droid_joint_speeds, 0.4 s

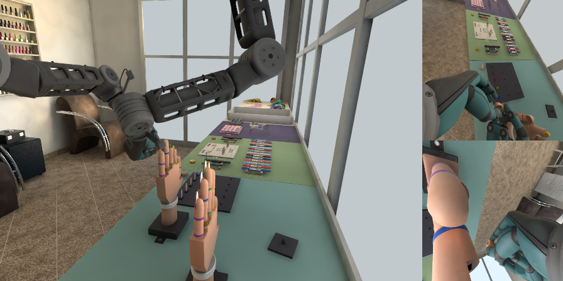R joints -22 8 -70 89 -67 -91 -8, 137 -60 188, 42 -86 -29, 55 49 -67, 5, tips 16 33 124, 16 60 125, 7 45 65, -10 42 58. L joints 4 16 -56 98 45 -77 17, 171 -63 211, -77 -3 -64, -46 72 52, 22, tips 15 -28 124, 24 -65 126, 6 -65 125, -10 -40 66. Torso joints 676. Camera -503 283 425, 72 -63 -28, -66 -75 2

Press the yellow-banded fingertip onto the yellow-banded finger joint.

[0.00, 0.00, 0.00, 0.00, 0.00, 0.00, 0.00, 1.00, 0.000, 0.000, 0.000, 0.000, 0.000, 0.000, 0.000, 0.000, 0.000, 0.000, 0.000, 0.000, -0.02, 0.00, -0.03, -0.02, -0.01, 0.03, -0.02, 0.93, 0.000, -0.018, 0.000, -0.001, 0.029, 0.000, 0.000, 0.021, 0.000, 0.000, 0.000, 0.000, 0.000]
